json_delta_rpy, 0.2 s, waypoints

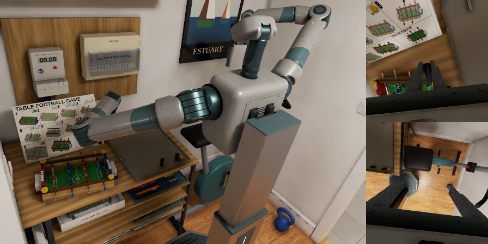R 463 -387 1376, 0 0 -100, 0 -100 0, 128. L 635 375 961, 18 23 -96, -18 -95 -26, 20. Base. Camera -569 806 1903, 65 -54 -53, -57 -81 14

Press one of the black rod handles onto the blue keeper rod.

{"right": {"position": {"x": -0.8, "y": -0.1, "z": 0.1}, "rotation": {"roll": 0.1, "pitch": -0.1, "yaw": 0.0}}, "left": {"position": {"x": 30.3, "y": 21.5, "z": -43.1}, "rotation": {"roll": 4.7, "pitch": 9.6, "yaw": 3.9}, "grip": 0.00}, "base": {"forward": -0.1, "left": 0.1, "turn_left": 0.0}}
